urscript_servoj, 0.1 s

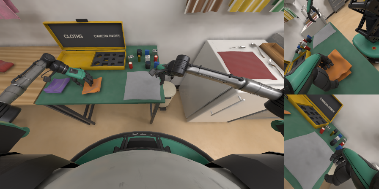R joints 56 51 -74 118 34 -67 57, 455 -104 116, -1 -1 -100, 97 24 -1, 47, tips 15 16 125, 21 78 125, 4 78 125, -12 79 121, -27 81 109. L joints 41 50 -39 56 96 -82 -96, 477 390 32, -1 3 -100, -9 100 3, 48, tips 15 -15 125, 21 -79 126, 4 -78 125, -12 -78 122, -28 -80 110. Torso joints 327. Base. Head 0 57. Camera 90 0 567, 50 0 -87, 0 -100 0
servoj([0.9835, 0.8834, -1.2991, 2.0654, 0.5930, -1.1704, 0.9984]) # right
rq_move(130) # right
set_thumb([0.015, 0.016, 0.125]) # right
set_index([0.021, 0.078, 0.125]) # right
set_middle([0.004, 0.078, 0.125]) # right
set_ring([-0.012, 0.079, 0.121]) # right
set_little([-0.027, 0.081, 0.109]) # right
servoj([0.7230, 0.8742, -0.6764, 0.9803, 1.6835, -1.4247, -1.6821]) # left
rq_move(127) # left
set_thumb([0.015, -0.015, 0.125]) # left
set_index([0.021, -0.079, 0.126]) # left
set_middle([0.004, -0.078, 0.125]) # left
set_ring([-0.012, -0.078, 0.122]) # left
set_little([-0.028, -0.080, 0.110]) # left
set_torso([0.327])
set_base([0.000, 0.000, 0.0000])
set_head([-0.0017, 0.9983])

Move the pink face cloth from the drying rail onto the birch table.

rq_move(129) # right
set_middle([0.005, 0.078, 0.126]) # right
set_ring([-0.012, 0.079, 0.122]) # right
set_little([-0.027, 0.081, 0.110]) # right
servoj([0.7223, 0.8729, -0.6759, 0.9780, 1.6830, -1.4231, -1.6846]) # left
rq_move(126) # left
set_head([0.0013, 0.9976])
